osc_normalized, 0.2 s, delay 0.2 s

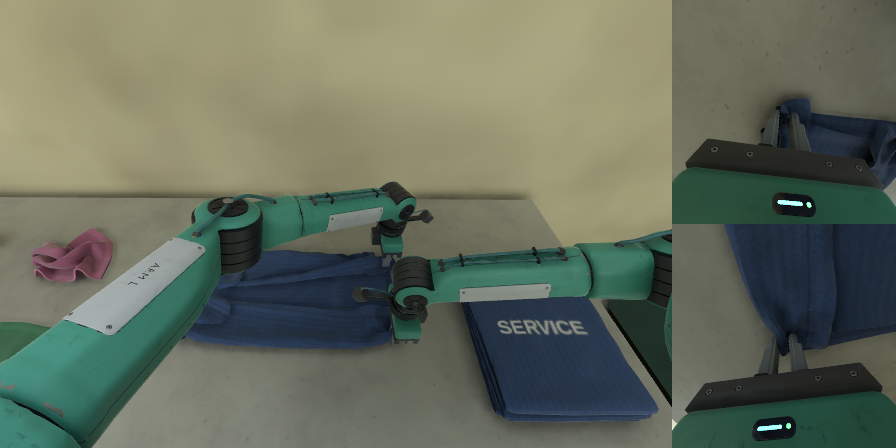R 429 -137 816, 0 1 -100, 100 1 0, 15. L 637 -137 819, -1 0 -100, -100 -3 1, 15. Base. Head 0 46. Camera 135 -2 1476, 70 0 -72, 0 -100 0

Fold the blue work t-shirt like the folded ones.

[0.009, 0.000, 0.000, -0.011, 0.011, 0.002, 0.92, 0.000, 0.000, 0.000, 0.000, 0.000, 0.000, 0.85, 0.000, 0.000, 0.000, 0.000, 0.000]
